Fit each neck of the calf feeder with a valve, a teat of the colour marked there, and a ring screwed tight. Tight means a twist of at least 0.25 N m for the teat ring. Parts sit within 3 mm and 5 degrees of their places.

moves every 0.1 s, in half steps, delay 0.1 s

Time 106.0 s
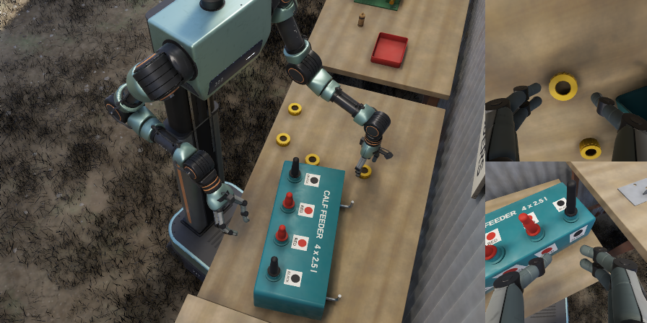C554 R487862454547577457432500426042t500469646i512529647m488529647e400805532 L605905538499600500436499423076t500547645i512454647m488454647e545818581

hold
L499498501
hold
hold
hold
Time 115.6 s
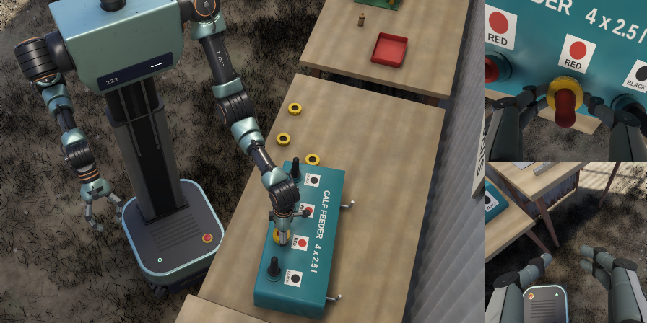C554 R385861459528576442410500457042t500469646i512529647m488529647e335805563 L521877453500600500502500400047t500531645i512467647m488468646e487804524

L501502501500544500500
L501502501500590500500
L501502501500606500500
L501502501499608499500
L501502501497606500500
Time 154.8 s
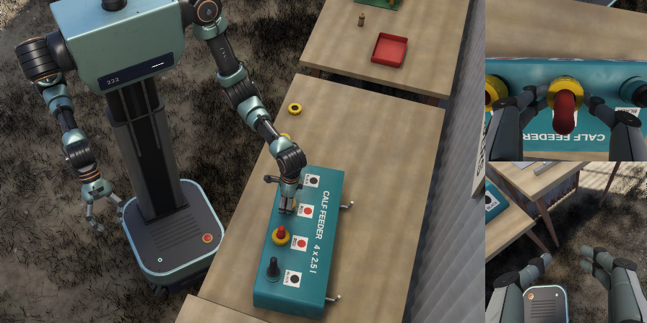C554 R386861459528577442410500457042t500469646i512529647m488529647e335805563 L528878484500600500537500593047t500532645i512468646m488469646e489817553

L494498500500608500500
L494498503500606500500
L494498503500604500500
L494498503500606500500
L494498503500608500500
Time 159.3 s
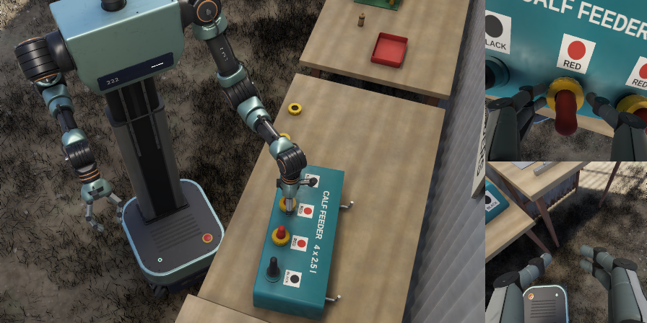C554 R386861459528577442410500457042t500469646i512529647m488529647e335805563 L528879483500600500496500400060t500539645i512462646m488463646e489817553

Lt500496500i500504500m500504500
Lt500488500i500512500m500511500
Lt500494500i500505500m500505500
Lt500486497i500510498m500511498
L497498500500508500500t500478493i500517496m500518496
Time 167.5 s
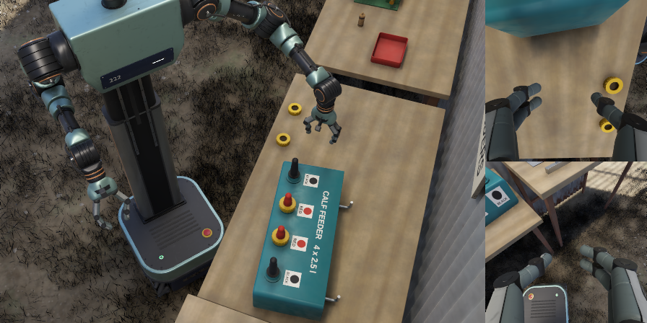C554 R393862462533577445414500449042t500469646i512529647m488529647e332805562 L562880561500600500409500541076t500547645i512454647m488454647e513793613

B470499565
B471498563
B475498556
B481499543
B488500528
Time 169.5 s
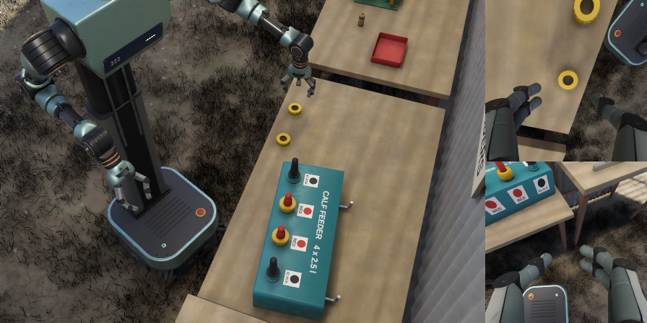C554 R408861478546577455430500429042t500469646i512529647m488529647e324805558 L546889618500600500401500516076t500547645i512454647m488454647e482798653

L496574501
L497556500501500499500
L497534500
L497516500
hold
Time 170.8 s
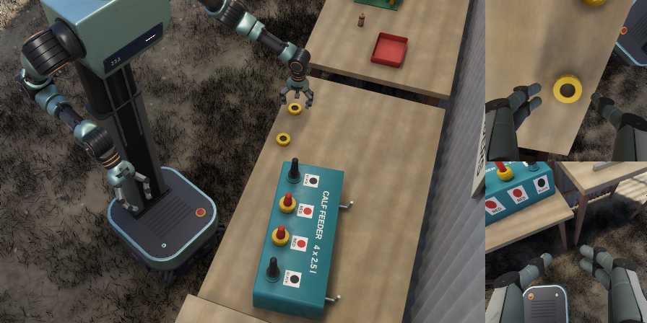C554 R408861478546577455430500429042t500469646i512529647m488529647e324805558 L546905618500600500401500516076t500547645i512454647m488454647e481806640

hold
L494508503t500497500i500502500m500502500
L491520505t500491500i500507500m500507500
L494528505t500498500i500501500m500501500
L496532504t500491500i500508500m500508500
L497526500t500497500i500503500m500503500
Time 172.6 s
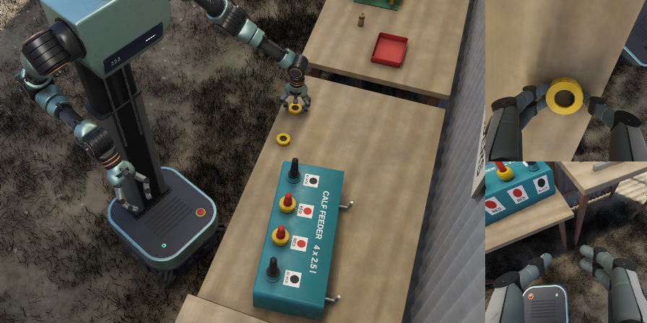C554 R408861478546577455430500429042t500469646i512529647m488529647e324805558 L545914619500600500401500516047t500531645i512468646m488467646e482809633

L496452487500482500500
L493438468499468499500
L492432446500458500500
L491436427499454501500
L493436417500452500500
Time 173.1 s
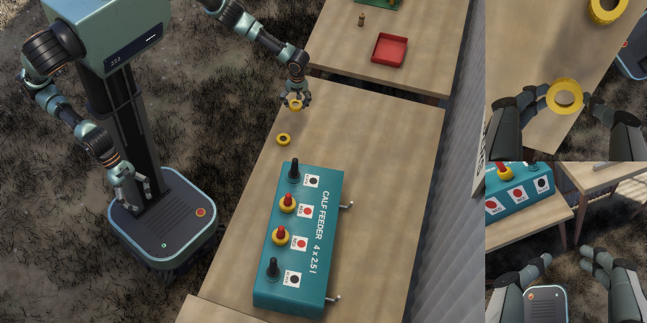C554 R408861478546576455430500429042t500469646i512529647m488529647e324805558 L544901613500600500400500495047t500531645i512468646m488467646e479807642

L491438417500454500500
L489438419500454500500
L490438420500452500500
L492436419499452501500
L490438420499454501500
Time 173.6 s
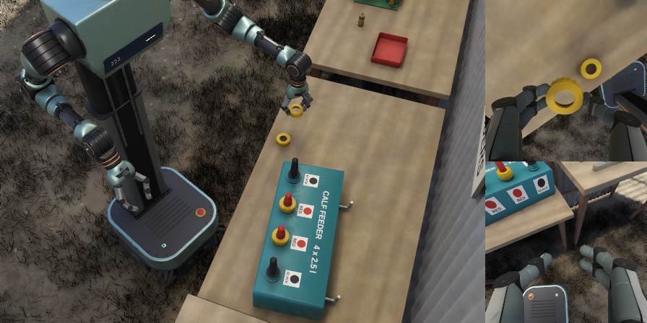C554 R408861478546577455430500429042t500469646i512529647m488529647e324805558 L542884590501600500412501452047t500531645i512468646m488467646e479809636

L491436417500452500500
L491436417500452500500
L489438419500452500500
L490438420500454500500
L490438420500456500500
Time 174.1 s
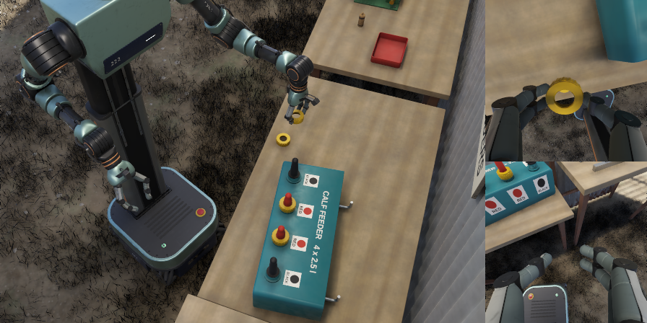C554 R408861478546577455430500429042t500469646i512529647m488529647e324805558 L540868568500600500442500418047t500531645i512468646m488467646e480813620

L491438417500458500500
L489440416500460500500
L489442416500460500500
L490452420500456500500
L491466427500454500500
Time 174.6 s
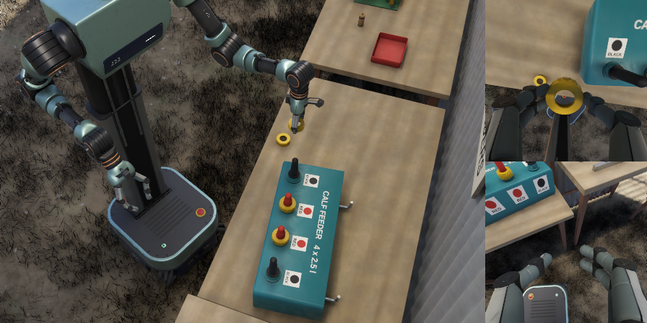C554 R408861477546577455430500429042t500469646i512529647m488529647e324805558 L538851545500600500479500402047t500531645i512468646m488467646e481813597

L491482430500454500500
L491496430497454500500
L490508423497456500500
L492514422500462500500
L492512434500472500500
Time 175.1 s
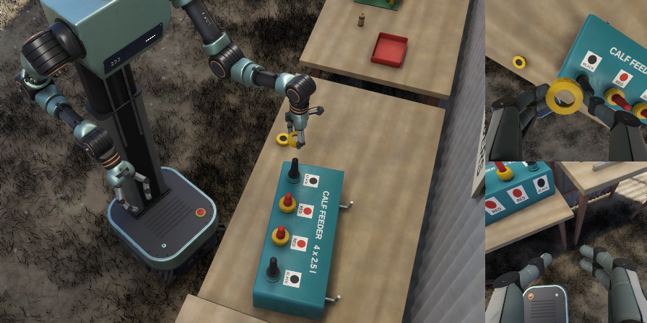C554 R408861478546577455430500429042t500469646i512529647m488529647e324805558 L536848525500600500522500402047t500531645i512468646m488467646e480807578

L494508460499482499500
L497504484
L497500497
hold
hold
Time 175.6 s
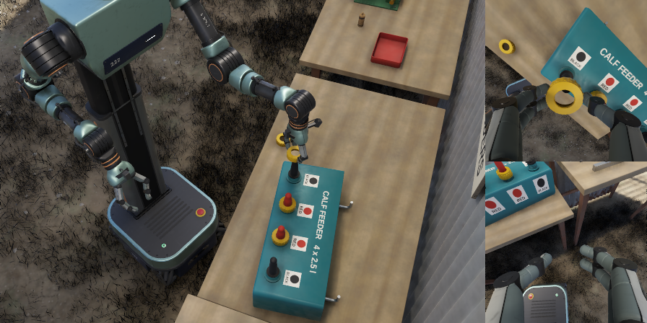C554 R408861477546577455430500429042t500469646i512529647m488529647e324805558 L535850514500600500536500407047t500531645i512468646m488467646e479803570

hold
hold
hold
L500498503
hold
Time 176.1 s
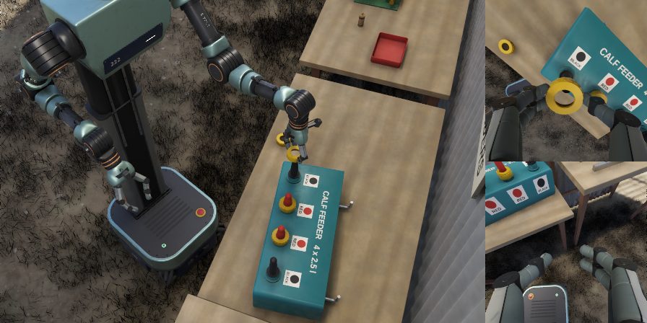C554 R408862477546577455430500429042t500469646i512529647m488529647e324805558 L535850514500600500536499407047t500531645i512468646m488467646e479803570

hold
hold
L499512499
L502530496
L502546496501500501500
L501558499
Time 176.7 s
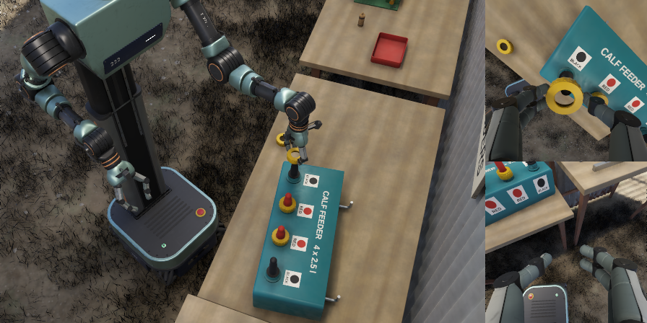C554 R408861477546577455430500429042t500469646i512529647m488529647e324805558 L535854514500600500536500407047t500531645i512468646m488467646e479803570

L499560501
L497558503
L497546503
L499532501
L499528501
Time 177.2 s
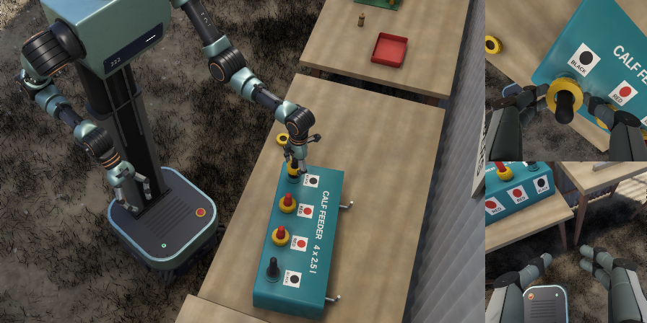C554 R408861477546577455430500429042t500469646i512529647m488529647e324805558 L536869514499600500536501407047t500531645i512468646m488467646e480802569

L499526501
L499524501
L499520501
L499512501
hold
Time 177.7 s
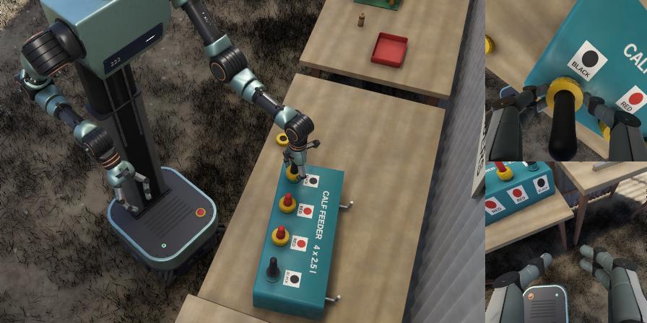C554 R408861477546577455430500429042t500469646i512529647m488529647e324805558 L536877513499600500536500407047t500531645i512468646m488467646e481801569

hold
hold
L499500501500544500500
L499500501500588500500
L499500501499606499500
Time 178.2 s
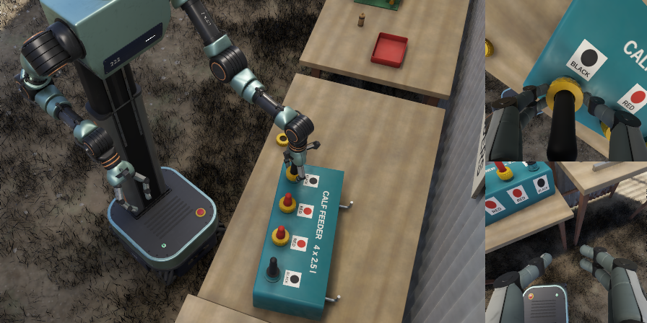C554 R408861477546577455430500429042t500469646i512529647m488529647e324805558 L536877513500600500524500403047t500531645i512468646m488467646e481801568

L499500501499608499500
L499500501500610500500
L499500501500610500500
L500500503500608500500
L500500503500606500500
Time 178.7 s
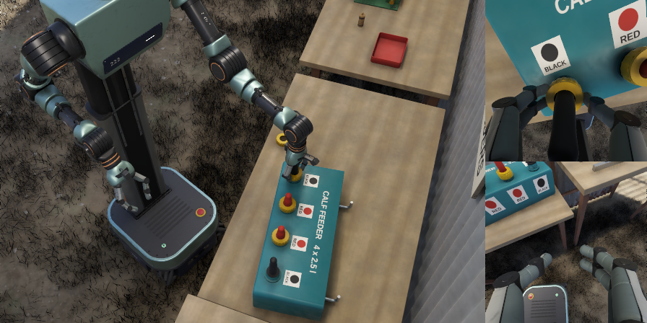C554 R408861477546577455430500429042t500469646i512529647m488529647e324805558 L535877513500600500431500428047t500531645i512468646m488467646e481801568

L500500503500608500500
L500500503499610501500
L501500501499608501500
L501500501500604500500
L500500500500608500500
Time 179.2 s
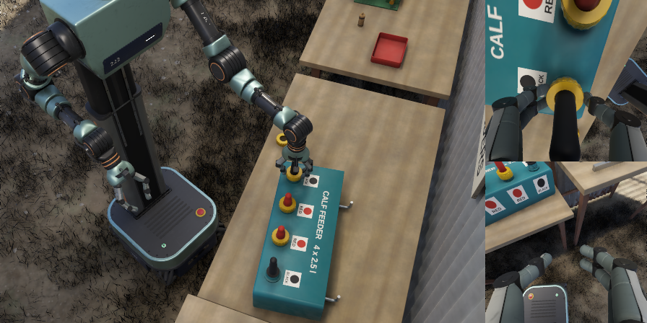C554 R408861477546577455430500429042t500469646i512529647m488529647e324805558 L535878514500600500402500519047t500532645i512469646m488468646e481801569

L500500500500606500500
L501500501499610501500
L501500501499608501500
L500500500500606500500
L500500500500606500500
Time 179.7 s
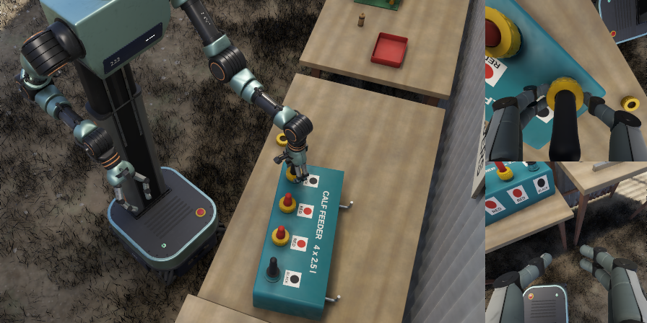C554 R408861477546577455430500429042t500469646i512529647m488529647e324805558 L535878514500600500465500594047t500532645i512469646m488468646e481802569

L500500500500608500500
L500500500500606500500
L500500500500606500500
L500500500500608500500
L500500500500608500500
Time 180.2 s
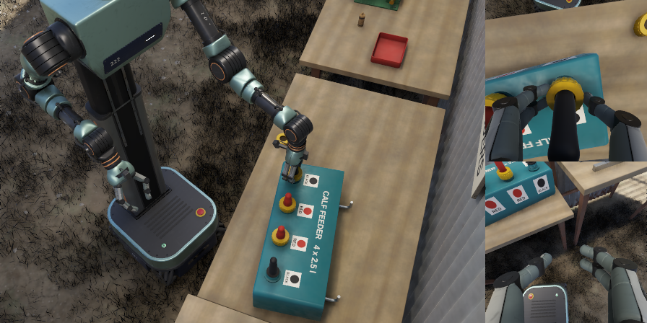C554 R408861477546577455430500429042t500469646i512529647m488529647e324805558 L535878514500600500560500580047t500532645i512469646m488468646e481802569

L500500500500608500500
L500500500500606500500
L499500499500606500500t500480494i500515497m500516496
L499500499500608500500t500493499i500505499m500506499
L499500499500598500500t500501500i500499500m500499500
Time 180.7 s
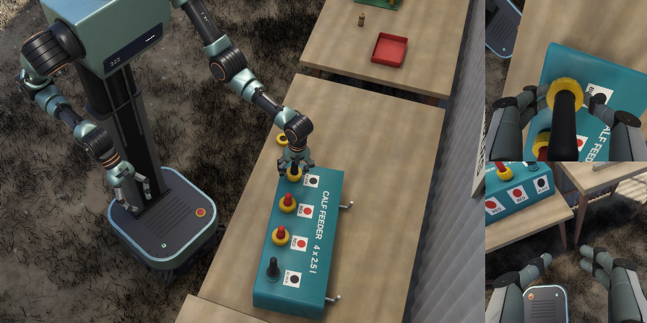C554 R408861477546577455430500429042t500469646i512529647m488529647e324805558 L536878514500600500600500491047t500532645i512468646m488468646e481801569

L499500501500564500500t500502500i500498500m500498500
L499500501500522500500t500503500i500498500m500497500
Lt500504500i500497500m500496500
L499498501500492500500t500505500i500496500m500496500
L499498501500456500500m500498500
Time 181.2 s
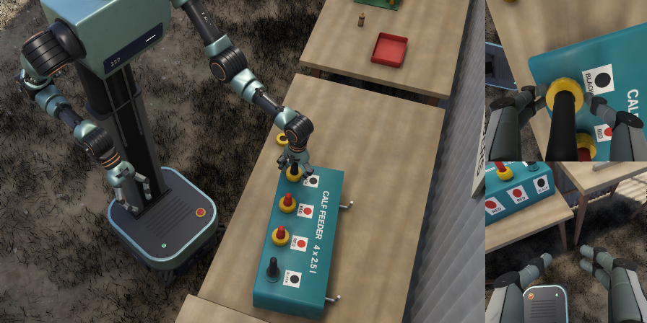C554 R408861477546577455430500429042t500469646i512529647m488529647e324805558 L536878514500600500584500446054t500536645i512465646m488464646e481801569

L497498503500418500500t500502500
L497498503500400500500
L497498503500394500500
L497498503500394500500
L497498503500396500500
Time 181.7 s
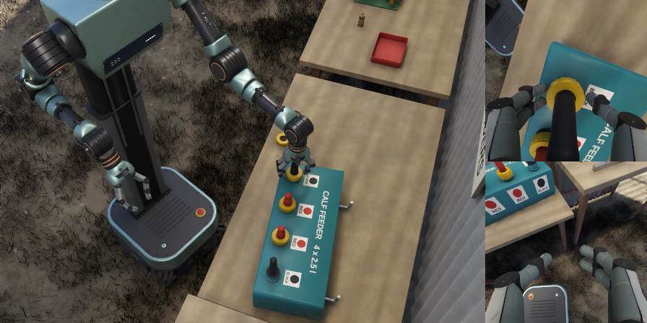C554 R408861477546577455430500429042t500469646i512529647m488529647e324805558 L536878514500600500599500515060t500539645i512462646m488462646e481801569

L499498501500396500500
L499496501500394500500
L499496501500394500500
L496498501501396499500
L496498501501396499500
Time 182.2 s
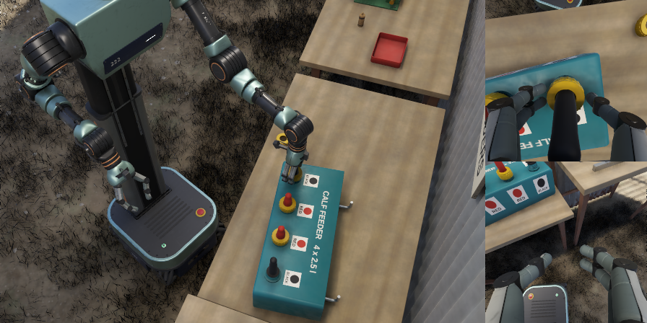C554 R408861477546577455430500429042t500469646i512529647m488529647e324805558 L535878514499600500542500591060t500539645i512462646m488462646e481801569

L497498500499396499500
L499498501499394499500
L499498501500396500500
L500498500500396500500
L500498500500396500500
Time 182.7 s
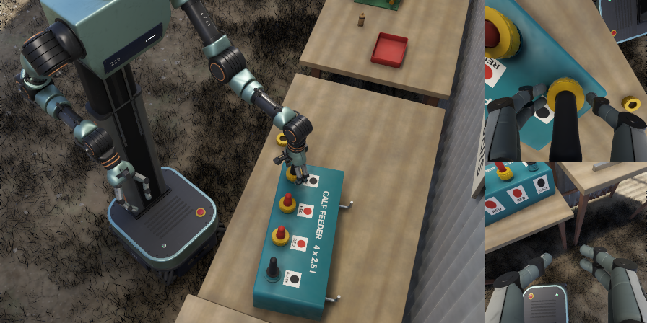C554 R408861477546577455430500429042t500469646i512529647m488529647e324805558 L535878514500600500448500585060t500539645i512462646m488462646e481802569

L499498501500396500500
L499498501500396500500
L499498501500396500500
L500498500499394499500
L500498500499394499500
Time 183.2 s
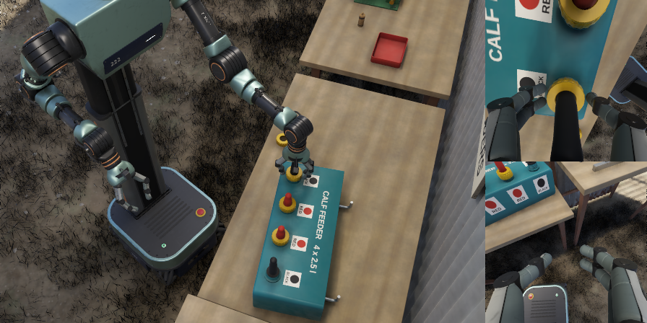C554 R408861477546577455430500429042t500469646i512529647m488529647e324805558 L535878513499600500400499504060t500539645i512462646m488462646e481801569

L499498501500396500500
L499498501500394500500
L500498500500396500500
L499498501500396500500
L500496503500396500500
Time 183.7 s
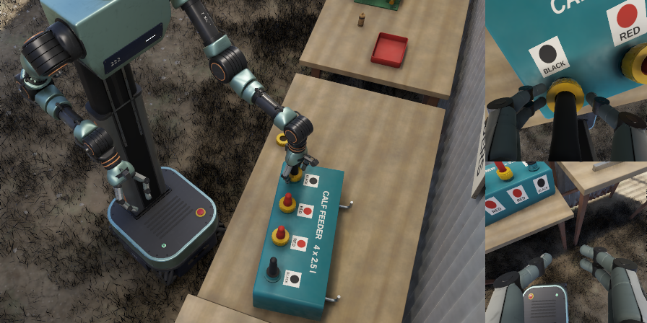C554 R408861477546577455430500429042t500469646i512529647m488529647e324805558 L535878513500600500443500418060t500539645i512462646m488462646e481801568

L500498503500396500500
L500498503500404500500
L500498503500438500500
L499498501500478500500
hold
